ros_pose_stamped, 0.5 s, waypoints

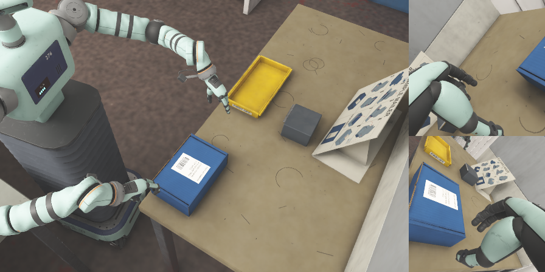R 537 -228 1086, 16 17 -97, 68 70 23, 42, tips 13 12 104, 18 67 105, 4 67 105. L 626 166 1091, 12 -5 -99, -93 34 -13, 48, tips 12 2 104, 13 -81 106, 5 -36 63. Base. Camera 860 -593 2063, -20 53 -83, 93 36 0
right_pose: {position: {x: 0.5370, y: -0.2283, z: 1.0862}, orientation: {x: 0.372, y: 0.921, z: 0.109, w: 0.041}}
right_gripper: {position: 0.0420}
right_thumb: {thumb_x: 0.0126, thumb_y: 0.0122, thumb_z: 0.1044}
right_index: {index_x: 0.0178, index_y: 0.0670, index_z: 0.1050}
right_middle: {middle_x: 0.0036, middle_y: 0.0666, middle_z: 0.1051}
left_pose: {position: {x: 0.6265, y: 0.1658, z: 1.0912}, orientation: {x: -0.570, y: 0.819, z: -0.055, w: 0.036}}
left_gripper: {position: 0.0479}
left_thumb: {thumb_x: 0.0122, thumb_y: 0.0019, thumb_z: 0.1042}
left_index: {index_x: 0.0128, index_y: -0.0810, index_z: 0.1056}
left_middle: {middle_x: 0.0053, middle_y: -0.0361, middle_z: 0.0628}
base: {forward: 0.0000, left: 0.0000, turn_left: 0.000}

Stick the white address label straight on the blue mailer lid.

right_pose: {position: {x: 0.5375, y: -0.2323, z: 1.0871}, orientation: {x: 0.374, y: 0.920, z: 0.109, w: 0.041}}
right_gripper: {position: 0.0484}
right_thumb: {thumb_x: 0.0123, thumb_y: 0.0089, thumb_z: 0.1044}
right_index: {index_x: 0.0178, index_y: 0.0700, index_z: 0.1055}
right_middle: {middle_x: 0.0039, middle_y: 0.0695, middle_z: 0.1056}
left_pose: {position: {x: 0.6273, y: 0.1693, z: 1.0926}, orientation: {x: -0.569, y: 0.820, z: -0.057, w: 0.037}}
left_thumb: {thumb_x: 0.0123, thumb_y: 0.0011, thumb_z: 0.1042}
left_index: {index_x: 0.0129, index_y: -0.0810, index_z: 0.1056}
left_middle: {middle_x: 0.0054, middle_y: -0.0362, middle_z: 0.0629}
base: {forward: -0.0001, left: 0.0001, turn_left: 0.000}
